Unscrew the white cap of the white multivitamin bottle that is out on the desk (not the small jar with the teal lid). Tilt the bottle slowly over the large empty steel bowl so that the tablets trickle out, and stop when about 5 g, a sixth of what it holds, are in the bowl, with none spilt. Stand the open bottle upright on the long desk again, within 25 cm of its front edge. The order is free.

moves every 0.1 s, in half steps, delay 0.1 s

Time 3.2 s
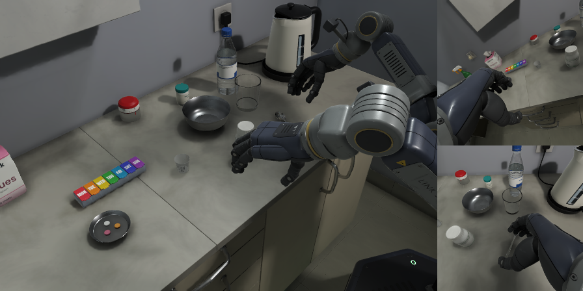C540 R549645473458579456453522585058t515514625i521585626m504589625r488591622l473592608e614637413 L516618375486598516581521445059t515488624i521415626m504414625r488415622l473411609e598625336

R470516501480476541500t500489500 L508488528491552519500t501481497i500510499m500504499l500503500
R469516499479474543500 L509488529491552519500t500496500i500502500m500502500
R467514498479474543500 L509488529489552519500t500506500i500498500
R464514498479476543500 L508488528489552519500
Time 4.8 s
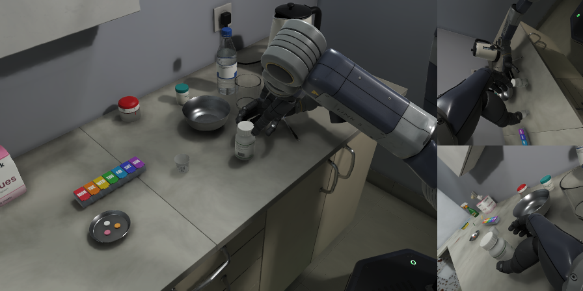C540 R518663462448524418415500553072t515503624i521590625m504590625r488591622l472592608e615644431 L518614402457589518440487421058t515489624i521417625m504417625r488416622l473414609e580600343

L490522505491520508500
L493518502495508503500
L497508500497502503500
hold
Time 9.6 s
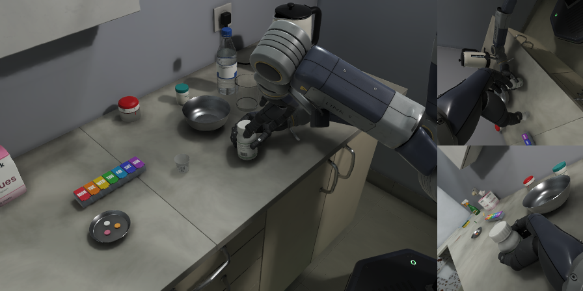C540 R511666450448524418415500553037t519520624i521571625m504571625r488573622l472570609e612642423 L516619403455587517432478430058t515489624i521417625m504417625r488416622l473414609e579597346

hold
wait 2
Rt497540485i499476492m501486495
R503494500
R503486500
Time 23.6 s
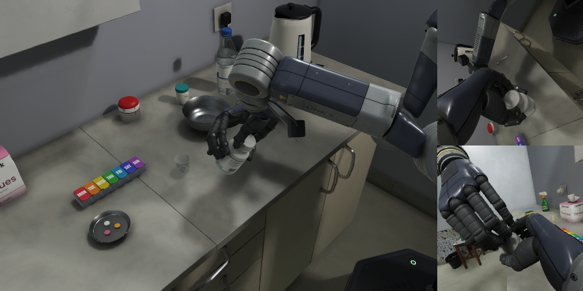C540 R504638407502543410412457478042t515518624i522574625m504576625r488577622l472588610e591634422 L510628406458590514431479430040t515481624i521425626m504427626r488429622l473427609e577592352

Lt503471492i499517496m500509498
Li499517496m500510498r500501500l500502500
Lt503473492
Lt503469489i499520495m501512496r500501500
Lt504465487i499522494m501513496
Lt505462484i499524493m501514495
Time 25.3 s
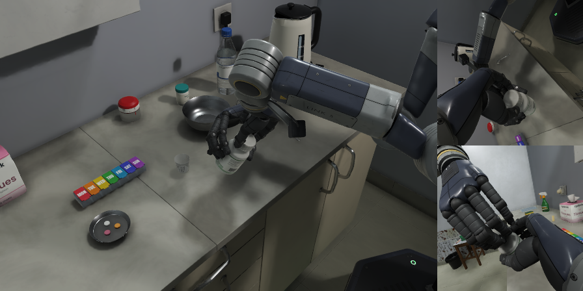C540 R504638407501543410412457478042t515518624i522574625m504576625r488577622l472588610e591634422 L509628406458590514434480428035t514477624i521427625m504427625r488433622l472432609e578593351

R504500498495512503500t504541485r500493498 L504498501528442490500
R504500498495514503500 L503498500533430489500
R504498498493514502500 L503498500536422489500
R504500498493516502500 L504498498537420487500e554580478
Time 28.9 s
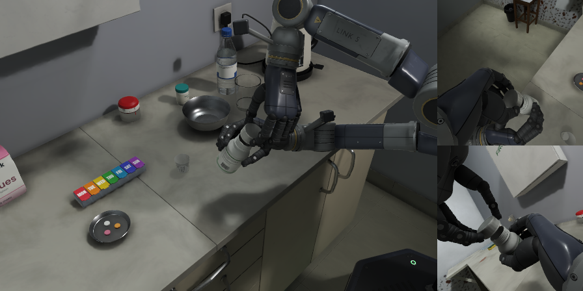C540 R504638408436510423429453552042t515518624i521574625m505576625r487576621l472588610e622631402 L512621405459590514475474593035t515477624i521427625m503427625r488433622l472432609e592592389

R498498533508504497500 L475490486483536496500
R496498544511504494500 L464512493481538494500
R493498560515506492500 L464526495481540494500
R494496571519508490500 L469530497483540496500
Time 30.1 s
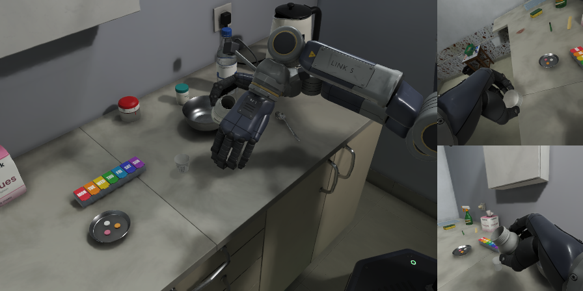C540 R498639451433555450425448542042t515518624i521574625m505576625r487576621l472588610e612641422 L499635402482598506557506582035t514477624i521427625m504427626r488434622l472432609e591602382

R490502579530512487500e439484503 L500540500491542492500
R488504577530512487500 L500540497491542492500
R490506579532512485500 L501544498492542491500
R489508580530512484500 L500546500492542491500
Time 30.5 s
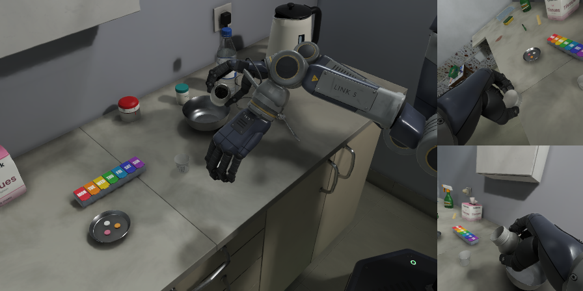C540 R495641469437572470423448536042t515518624i521574625m505576625r487576621l472588610e600638424 L499644402489599503580506559035t514477624i521427625m505427626r488433622l472432609e594610378

R487512585529512485500 L500550500495542490500
R488516587529512488500e449480522 L501556498495542490500
R487516585529508488500 L501560498498532493500t505463485m500515495
R487516576528504490500 L501560498498520496500
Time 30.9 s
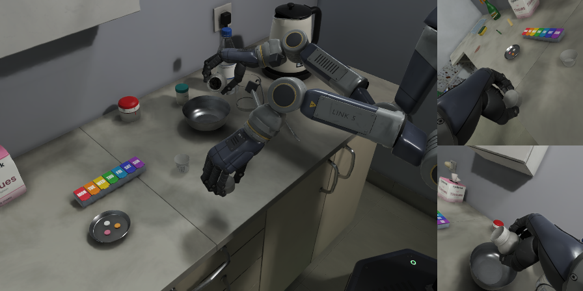C540 R492645489445583493420449532042t515519624i521574625m505576625r487576621l472588610e588635428 L498656402498600500595502530035t514477624i521427625m505427626r488433622l472432609e595615374

R487516560527500494500 L503556500
R487512542525492498500 L503548500500502500500
R486508522524484500500 L504536498
R485508508524480503500 L503528497
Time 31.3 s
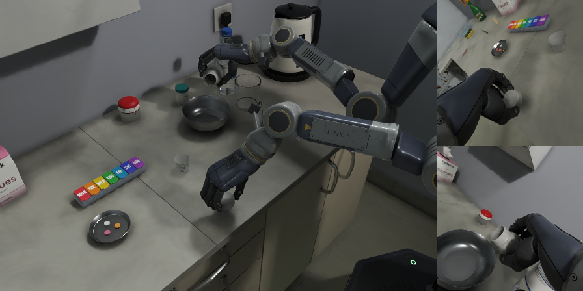C540 R489649504449586509417449521042t515519624i521574625m505576625r487576621l472588610e582633436 L498668403500600500598500521035t514477624i521427625m504427626r488433622l472432609e595616372

R486506498524476505500 L503520497
R488506495523474507500t501541485m500488498r502494499 L501512498
R488506495522474508500 L503506500
R488506495522476508500 L504504498
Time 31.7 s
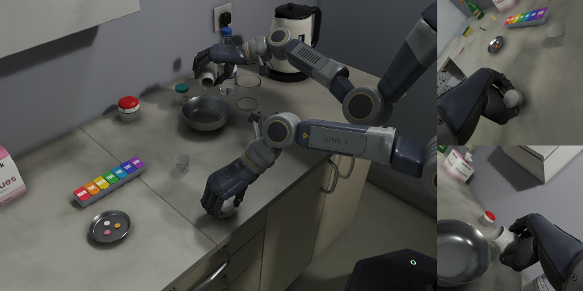C540 R485650505445582515417445496042t515519624i521574625m505576625r488576621l472588610e582634442 L498673403500600500598500522035t514477624i521427625m504427626r488434622l472432609e595616372

R490502494519478509500 L504504498
R491498492516480509500
R494496492515482507500
R497498495510486506500
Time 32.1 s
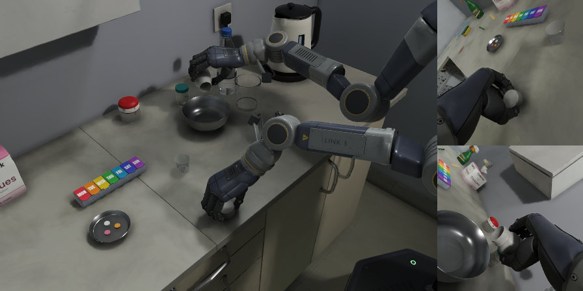C540 R482651504437576517423442474042t515519624i522574625m504576626r488576621l472588610e582634446 L498675403500600500598500522035t514477624i521427625m504427626r488434622l472432609e595616372

R498498496507490504500
R500496497506492502500
Lt506463485m501515495
R501498498
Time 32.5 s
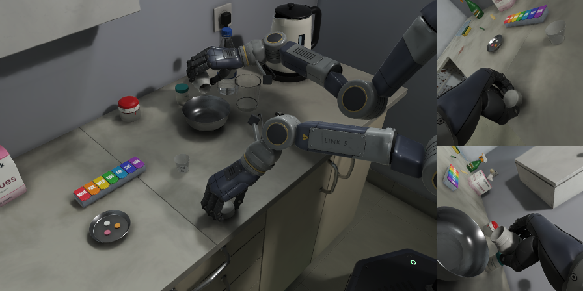C540 R481651503434573516427442464042t515519624i522574625m504576626r488576621l472588610e581633448 L498675403500600500598500522035t514477624i521427625m504427626r488434622l472432609e595616372

Rt504544483i499475493m500484495r499495500
hold
hold
hold
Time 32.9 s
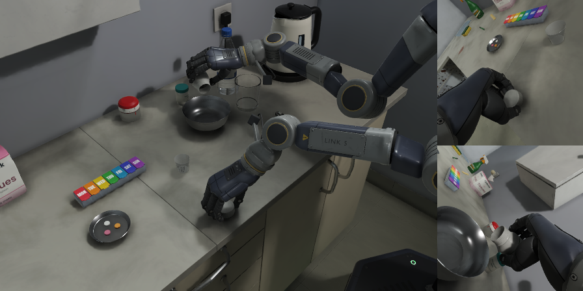C540 R481651503433573516427442463041t516519624i522574625m504576626r487576622l472588610e581633449 L498674403500600500598500522035t517477624i521427625m504428625r488434622l472432609e595616372

hold
Lt502463485
hold
Lt501476493i499515497m501509497
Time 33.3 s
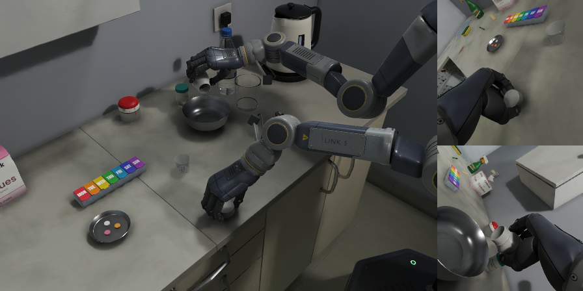C540 R481651503433573516427442463041t516519624i522574625m504576626r487576622l472588610e581633449 L498675403500600500598500522035t517477624i521427625m504428625r488434622l472432609e595616372

R501498498500500497500 L501500498t500496500i500503500m500502500
R500498497504500493500 Lt500501500i500499500m500499500r500499500l500499500
R498496496510498485500 L504500498t500502500i500498500m500497500r500497500l500497500
R495496493516496482500 Lt500502500i500496500m500496500r500495500l500495500
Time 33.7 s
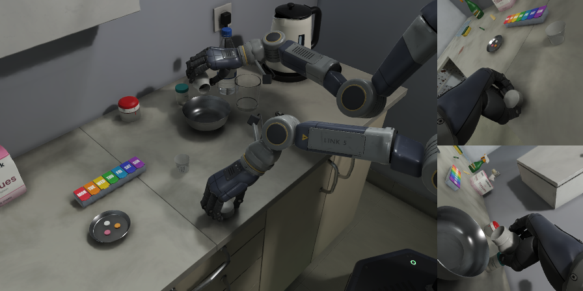C540 R481652503435575516426444463041t516519624i522574625m504576626r487576622l472588610e581633449 L498675403500600500598500522038t517479625i521426626m503427626r488433622l472432609e595615372

R497496492517496480500e484488497 Lt500507500i500494500m500494500r500491500l500491500
R497496492518498479500 Lt499515500i500486500m500487500r500487500l500483500
R498496493518498479500r501494499 Lt499512500i500490500m500490500r500486500l501487500
R498496493518498479500 Lt499507500i500496500r500489500
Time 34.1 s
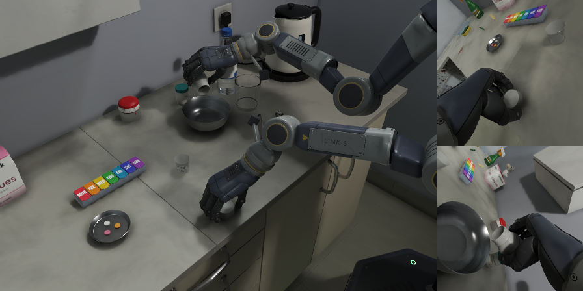C540 R480652502447581525420461455041t516519624i522574625m504576626r487576622l472588610e578631449 L498675403500600500598500522053t517486625i521418626m503419626r488424622l472421610e595616372

R497496492518498479500 Ll500497500
R497496492518498479500 L503494497t499500500
R498498493518500479500 L503484497
R495496493518500479500 L505470497
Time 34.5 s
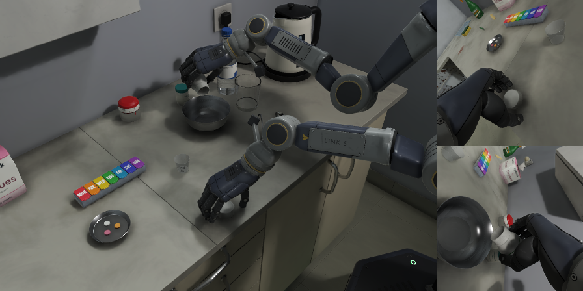C540 R479652501460584536416481450041t516519624i522574625m504576626r488576622l472588610e575629449 L498675403500600500598500522065t515493625i521414626m503413626r488413622l472411609e595616372

R495496493518500479500 L508450494
R498496493517500480500 L516436485502500501500
R498498493516500482500 L532434467500502506500
R498498493516500482500 L546442450502504510500
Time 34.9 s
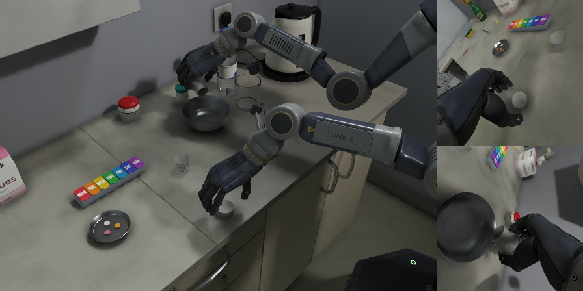C540 R478652501473584547414502449041t516519624i522574625m504576626r488576622l472588610e572626448 L500665401499600500598501522065t515493625i521414626m503413626r488413622l472411609e597619371

R498496493517502480500 L561454436505504515500
R497498492517502478500 L571464424507506519500
R495498493516500479500 L575470420507508522500
R497498495514500481500 L577470421507508522500
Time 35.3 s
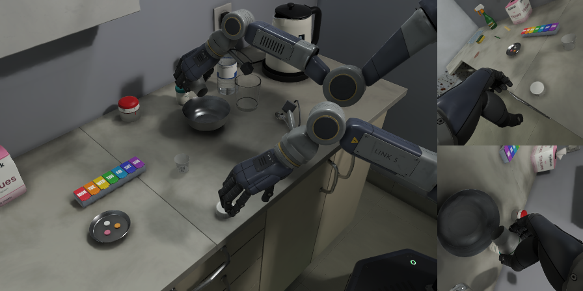C540 R478652500487581557415521451041t516519624i522574625m504576626r488576622l472588610e569623449 L511654388488599504598511519065t515493625i521414626m503413626r488413622l472411609e612634362

R500498497512500486500 L577472421507506522500
R501496498507500492500 L573474423507506522500
R501496498503500497500 L563476433506506518500
L551480444504504514500
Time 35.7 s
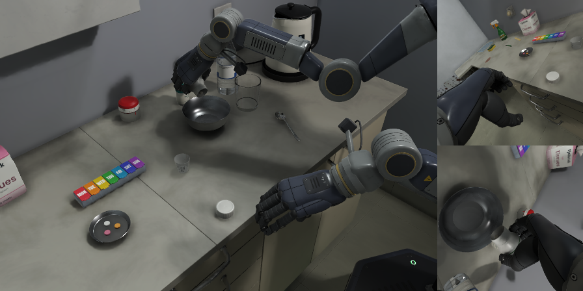C540 R477652500496577564419534453041t516519624i522574625m504576626r488576622l472588610e566619449 L527648372472595510595527515065t515493625i521414626m503413626r488413622l472411609e633644351

L536486462503502508500
L521492476502500504500
L509496489
hold
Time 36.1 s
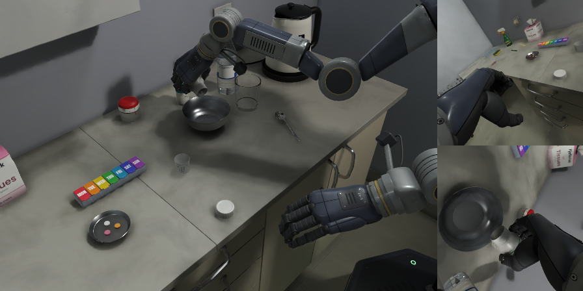C540 R477651500496577564419535454041t516519624i522574625m504576626r488576622l472588610e566619449 L534645363465593513593533513065t515493625i521414626m503413626r488413622l472411609e644646348

L503500500
R504498498
hold
R502498501497500503500
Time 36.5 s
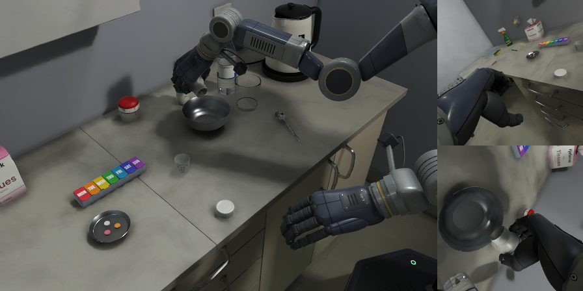C540 R477652500496577564419535453041t516519624i522574625m504576626r488576622l472588610e566619449 L535645363465593513593533514065t515493625i521414626m503413626r488413622l472411609e644646347

R500496503495500509500
R503496503491500516500
R507496501486498522500
R510498504485498527500e522524490
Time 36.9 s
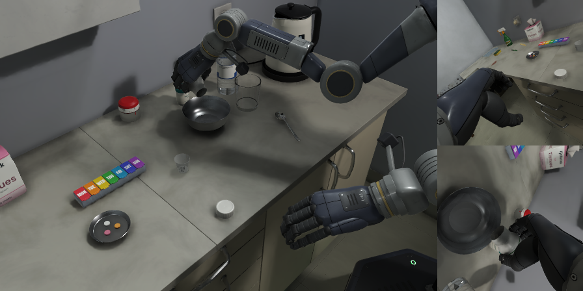C540 R477652500489579560416525452041t516519624i522574625m504576626r488576622l472588610e567621449 L535645363465593513593533514065t515493625i521414626m503413626r488413622l472411609e644646347

R510496504485498529500
R510496501485498529500
R510498504485498529500
R512498505487498531500
